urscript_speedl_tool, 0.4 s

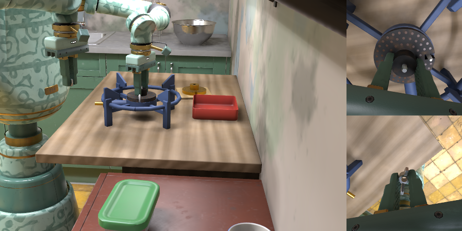R -275 294 1095, 0 100 0, -56 0 -83, 14. L -98 380 1308, 0 100 0, -45 0 -89, 33. Base. Camera 473, 1 34 94, 100 -2 0

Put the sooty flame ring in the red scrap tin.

speedl(in_tool([0.000, 0.000, 0.000, 0.00, 0.00, 0.00]), a=5) # right
rq_move(255) # right
speedl(in_tool([0.002, 0.000, -0.032, 0.00, 0.00, 0.00]), a=5) # left
rq_move(255) # left
set_base([0.000, 0.000, 0.000])
